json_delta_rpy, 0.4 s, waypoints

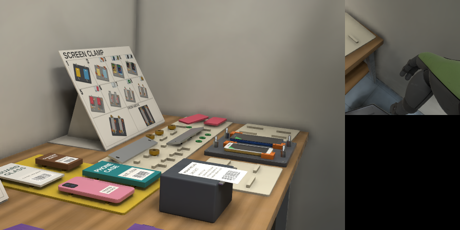R 253 -199 89, -9 33 -94, 75 -60 -28, 65, tips 15 7 124, 24 87 125, 6 86 125, -10 40 66. Base. Camera -597 915 345, 86 -47 -20, -47 -88 4

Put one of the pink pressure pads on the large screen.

{"arm": {"position": {"x": 1.0, "y": 1.0, "z": 0.1}, "rotation": {"roll": 0.0, "pitch": 0.0, "yaw": 0.5}, "thumb": {"thumb_x": 0.3, "thumb_y": -0.1, "thumb_z": 0.0}, "index": {"index_x": 0.2, "index_y": -0.3, "index_z": 0.0}, "middle": {"middle_x": -0.2, "middle_y": 0.6, "middle_z": 0.0}, "ring": {"ring_x": 0.0, "ring_y": 0.1, "ring_z": 0.0}}, "base": {"forward": 0.0, "left": 0.0, "turn_left": 12.7}}
